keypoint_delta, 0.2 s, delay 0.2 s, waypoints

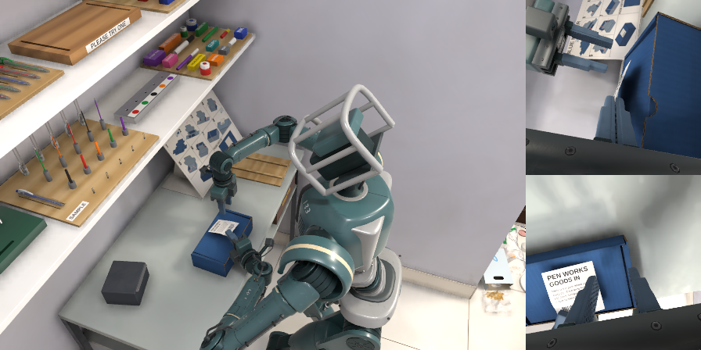R -147 1114 1032, 0 100 -1, 37 1 93, 40. L -128 1138 923, -55 9 83, 9 99 -4, 0. Base. Camera 1984, -1 68 73, 100 1 0

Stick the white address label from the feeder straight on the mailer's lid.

R475524441501501500500501500 L503504501498499499498499498 B500500500
